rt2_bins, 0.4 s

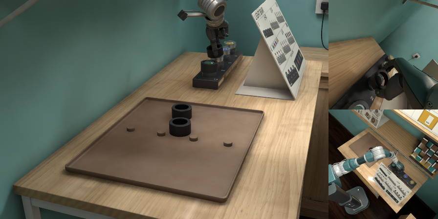R -85 -706 107, -19 5 -98, -84 -52 14, 51, tips 15 13 124, 24 80 126, 6 78 125, -10 43 56, -22 41 51. Base. Camera 1167 63 494, -71 -58 -39, -62 78 -3

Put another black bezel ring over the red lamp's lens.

0 124 129 127 127 126 128 160 128 128 128 128 128 128 128 128 128 128 128 128 128 128 128 128 128 128
